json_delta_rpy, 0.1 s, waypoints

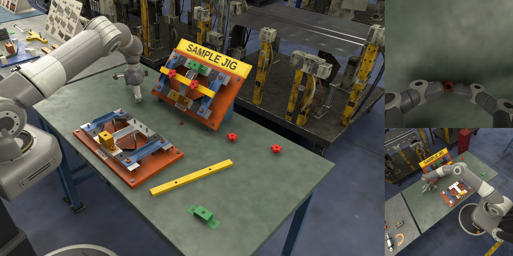R 766 145 7, 6 7 -100, 68 73 9, 13, tips 0 -20 158, 30 122 160, 0 16 159, -30 121 160. Base. Camera -243 -761 812, 69 40 -60, 50 -86 1

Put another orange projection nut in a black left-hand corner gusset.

{"arm": {"position": {"x": 0.0, "y": 0.0, "z": 1.2}, "grip": 0.00, "thumb": {"thumb_x": 0.0, "thumb_y": 3.6, "thumb_z": -1.8}, "index": {"index_x": 0.0, "index_y": -7.8, "index_z": 5.9}, "middle": {"middle_x": 0.0, "middle_y": -6.0, "middle_z": -2.0}, "ring": {"ring_x": 0.0, "ring_y": -8.7, "ring_z": 6.9}}, "base": {"forward": -0.1, "left": 0.0, "turn_left": 0.0}}
